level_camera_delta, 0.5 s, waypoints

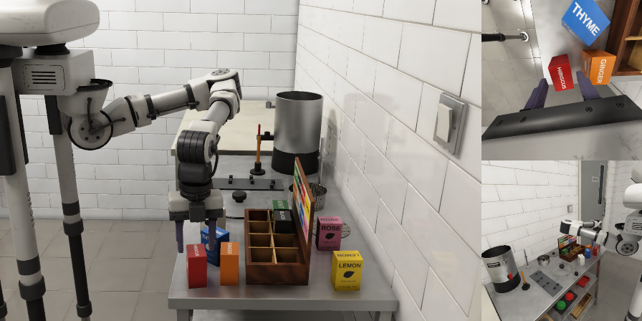R -85 515 891, 0 100 0, 98 0 19, 56. Base. Camera 607, 1 34 94, 100 -2 0

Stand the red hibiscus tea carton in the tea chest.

R500514500500500500491
